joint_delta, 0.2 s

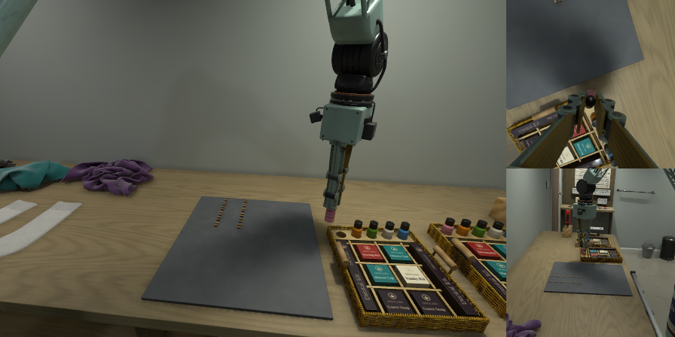R joints 48 32 111 2 37 -99, 503 -518 124, 1 2 -100, 77 -64 0, 18. Torso joints 59. Base. Camera -44 -251 442, 92 -10 -39, -10 -100 2

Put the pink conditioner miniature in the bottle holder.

R520509496489494554492 B500500500
